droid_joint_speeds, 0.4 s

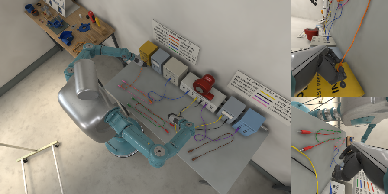R joints 19 98 -40 96 155 -61 -158, 378 -422 138, 58 27 -77, -42 91 0, 13, tips 17 27 106, 18 66 108, 7 44 74. L joints 74 39 -91 85 78 -24 -57, 592 125 51, 61 1 -79, -1 100 0, 8, tips 18 -31 106, 18 -64 108, 6 -43 70. Torso joints 352. Base. Camera 28 -630 1358, 23 36 -91, 69 -71 -11

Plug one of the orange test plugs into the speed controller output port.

[0.00, 0.00, 0.00, 0.00, 0.00, 0.00, 0.00, 0.86, 0.000, 0.000, 0.000, 0.000, 0.000, 0.000, 0.000, 0.000, 0.000, -0.01, 0.03, -0.02, 0.07, -0.12, 0.01, 0.12, 0.90, 0.000, 0.000, 0.000, 0.003, 0.003, 0.000, 0.000, -0.001, 0.010, 0.000, 0.000, 0.000, 0.000]
